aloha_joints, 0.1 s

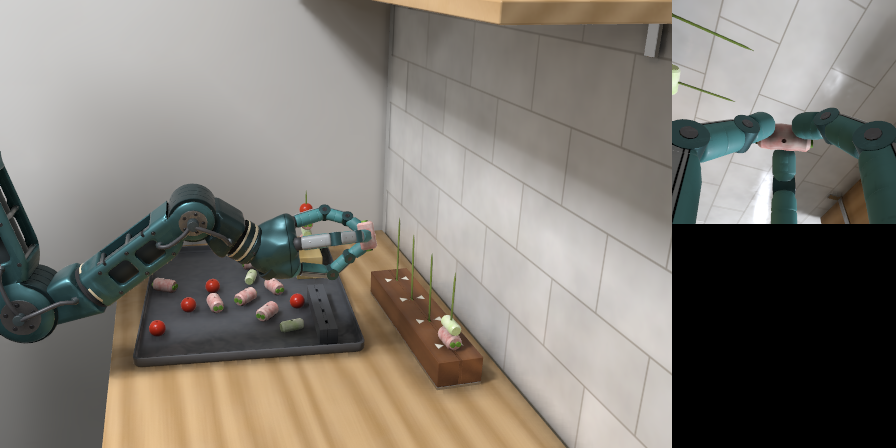R joints 7 7 119 7 -73 0, 620 -43 206, 100 -5 7, -8 -10 99, 20, tips 0 -17 150, 14 8 150, -19 11 152. Torso joints 692. Base. Camera 355 -980 587, 22 91 -35, 97 -24 1
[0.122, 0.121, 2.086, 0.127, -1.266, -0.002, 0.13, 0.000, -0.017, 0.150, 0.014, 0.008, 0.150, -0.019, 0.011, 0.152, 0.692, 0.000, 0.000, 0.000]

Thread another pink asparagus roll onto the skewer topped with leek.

[0.094, 0.192, 2.032, 0.222, -1.293, 0.343, 0.03, 0.000, -0.014, 0.149, 0.008, 0.005, 0.147, -0.009, 0.005, 0.147, 0.692, 0.000, 0.000, 0.000]
